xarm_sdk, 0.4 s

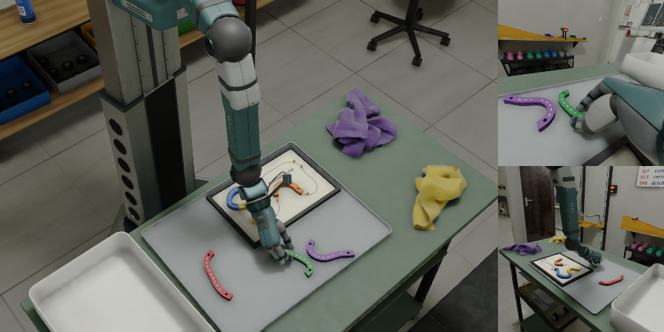R 623 -172 20, 48 29 -83, 55 -83 2, 6, tips 15 32 123, 16 62 125, 6 43 74. Camera 1116 -916 1379, -42 50 -76, 75 66 1
arm.set_servo_cartesian([623.3, -172.2, 19.7, 178.3, -34.3, 34.5])
arm.set_gripper_position(51)
arm.move_thumb(15.3, 31.8, 123.4)
arm.move_index(15.6, 61.5, 124.8)
arm.move_middle(6.0, 43.5, 73.8)

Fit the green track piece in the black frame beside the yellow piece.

arm.set_servo_cartesian([623.3, -172.3, 20.0, 178.2, -34.2, 34.4])
arm.set_gripper_position(14)
arm.move_thumb(15.2, 34.4, 122.6)
arm.move_index(15.6, 58.1, 123.9)
arm.move_middle(6.3, 43.6, 68.1)
